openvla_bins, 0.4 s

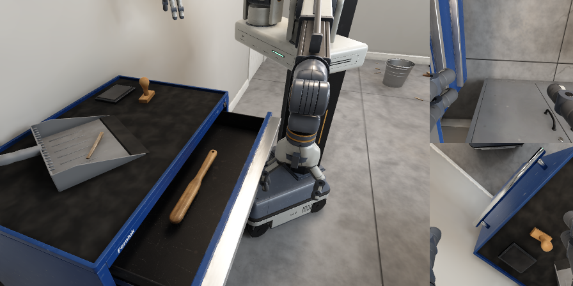R -148 -450 924, 2 80 59, 41 54 -74, 126, tips 0 -75 146, 12 74 147, -12 74 147. L 181 110 658, 2 80 60, 93 20 -30, 98, tips 0 59 146, 12 -56 147, -12 -56 147. Camera 534, -2 -80 -59

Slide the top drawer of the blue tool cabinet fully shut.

128 128 128 128 128 128 255 128 128 128 128 128 128 128 128 128 73 117 145 128 128 128 211 128 128 128 128 127 127 128 126 128
